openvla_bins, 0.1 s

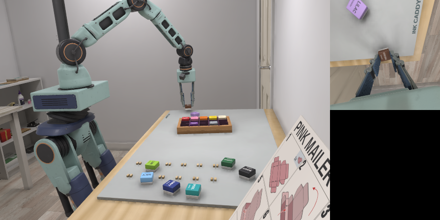R 124 -41 1535, 9 93 35, -100 7 6, 33. Base. Camera 401, -8 -97 -24

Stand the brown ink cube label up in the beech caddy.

129 122 115 128 141 132 47 128 128 128
